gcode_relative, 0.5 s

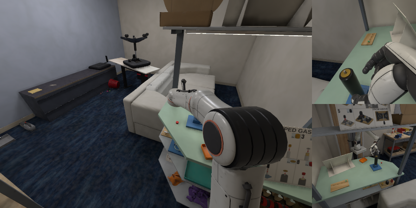R 732 -87 219, 72 -19 -67, -27 -96 -1, 41, tips 22 24 177, 22 109 178, 9 62 105, -14 57 94, -30 55 85. Base. Camera 30 163 693, 83 6 -56, 7 -100 0

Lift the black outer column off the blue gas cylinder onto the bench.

G91 G1 X-1.1 Y-25.2 Z32.7 A-2.0 B-5.5 C6.8 S40.8
